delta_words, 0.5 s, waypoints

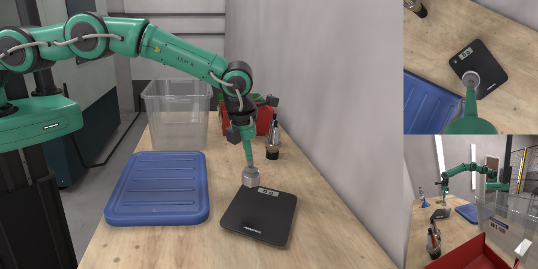R 135 375 608, 22 97 14, 52 1 -86, 0. Camera 489, 0 39 92, 100 0 0

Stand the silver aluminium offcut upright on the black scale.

R right 10 down 72 near 16 tipright 1
